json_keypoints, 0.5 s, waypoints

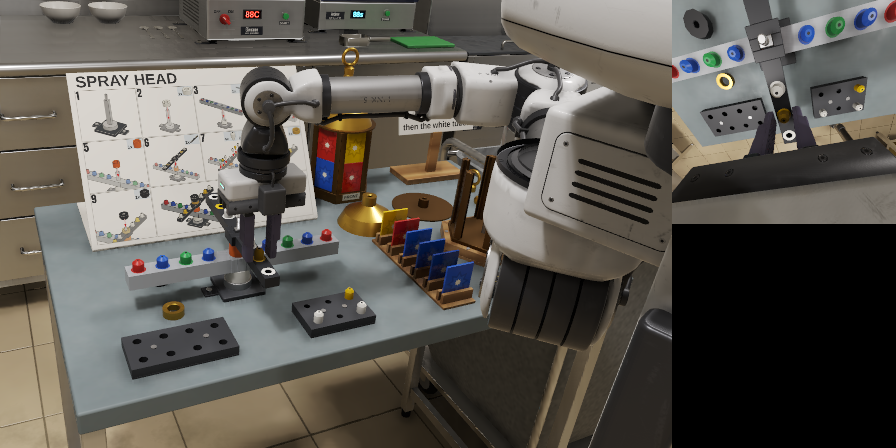R 664 -56 118, 0 1 -100, -36 -93 -1, 24. Base. Camera 76 507 590, 56 -69 -46, -75 -66 9
{"arm": {"points": [663.7, -57.0, 237.9, 671.7, -35.6, 118.1, 655.7, -76.7, 117.8]}, "base": [0.0, 0.0, 0.000]}

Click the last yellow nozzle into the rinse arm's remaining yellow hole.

{"arm": {"points": [660.3, -63.4, 263.6, 668.0, -41.6, 143.7, 651.9, -83.1, 143.4]}}
